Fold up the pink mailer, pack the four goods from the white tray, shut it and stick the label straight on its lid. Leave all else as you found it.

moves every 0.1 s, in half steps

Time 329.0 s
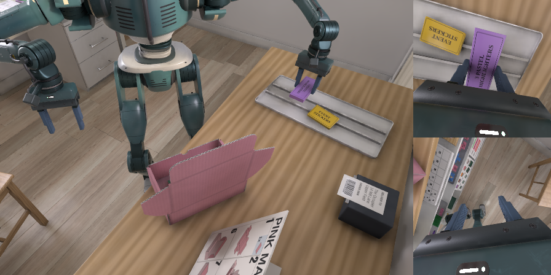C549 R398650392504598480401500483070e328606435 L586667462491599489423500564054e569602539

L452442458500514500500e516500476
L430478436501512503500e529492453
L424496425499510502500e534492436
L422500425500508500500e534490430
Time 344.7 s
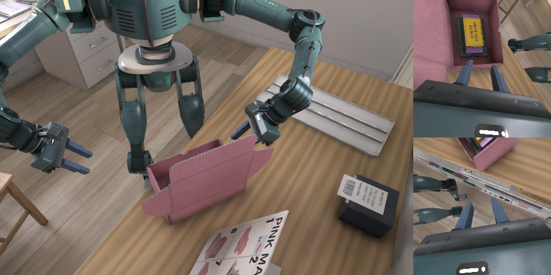C549 R419655366557581515512510401040e344618420 L516655383441581497483491598040e571606457

R509502488498482495500
R503500497499494497500
R500500500
hold
hold
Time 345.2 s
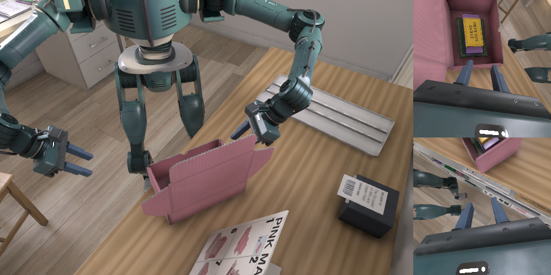C549 R420655365557580517517509402040e347619418 L516655383441581497483491598040e571606457

hold
R500496500 L500496500
R500484500e500482500 L500484500e500484500
R500466500e500464500 L500466500e500464500
R500454500e500454500 L500454500e500454500
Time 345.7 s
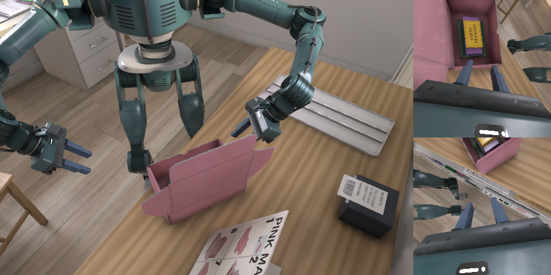C549 R420651365557580517517509402040e347615418 L516651383441580497483491598040e571602457

R500450500e500452500 L500448500e500454500
R500448500e498452499 L500448500e502454501
R500456500e500460500 L500456500e502458501
R500466500e500464500 L500466500e500464500
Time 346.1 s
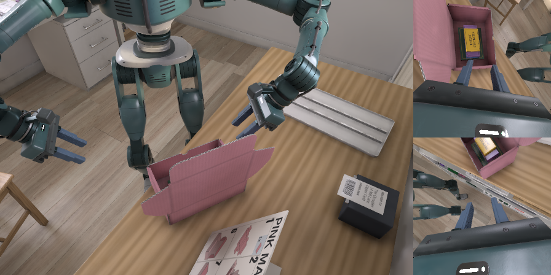C549 R419640365557580517517509402040e347605418 L516640383441581497483491598040e571592457

R500478500e501468503 L500478500e500470500
hold
L500500500
hold
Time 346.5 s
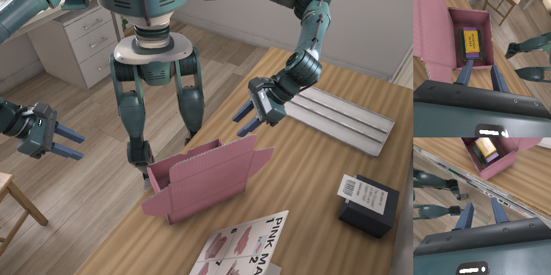C549 R419638365557580517517509402040e347601418 L516637383441581497483491598040e571589457

hold
hold
B501498503
B505493514
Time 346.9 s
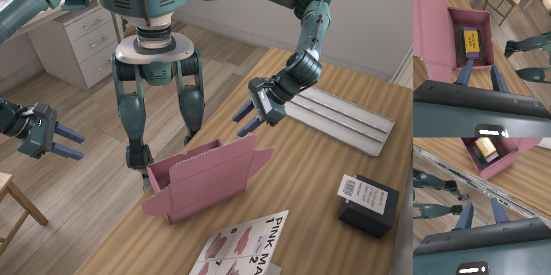C549 R420638365557580517517509402040e347601417 L516637384441580496482491598040e571589457

B511486532
B518480548
B522476557
B523474561
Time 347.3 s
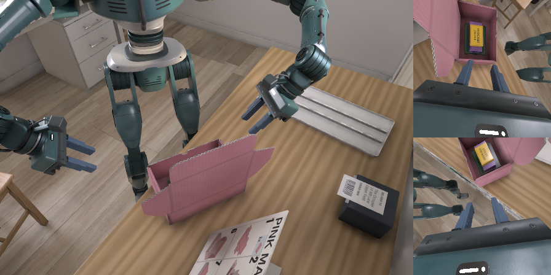C549 R431638354554580525530509405040e352601397 L524637385442581489469491595040e569589466

B521475558
B518479549
B513485535
B506493518
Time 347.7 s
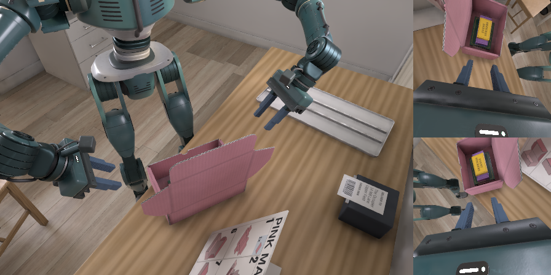C549 R446638343550580533545509411040e362601374 L533637388444581480455491589040e565589475

hold
hold
hold
hold
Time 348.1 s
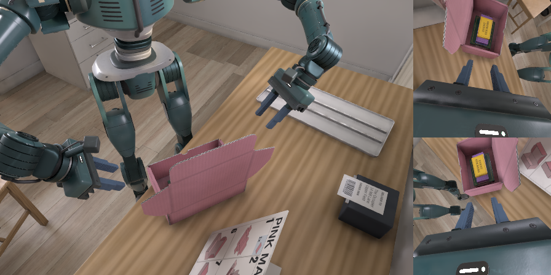C549 R447637344550580533545509411040e362601373 L533637389444580480455491589040e565589476

hold
hold
R522500470 L515500467
R544500438 L531500433
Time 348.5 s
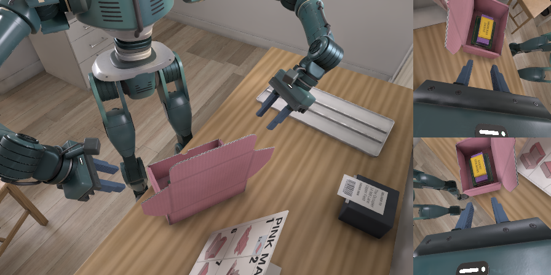C549 R448637341550580533545509411040e365601372 L535637386444581479455492589040e564589473

R551502425499498502500 L534502419
R544504431 L528506427
R539516460 L509516450
R534532490 L489530468
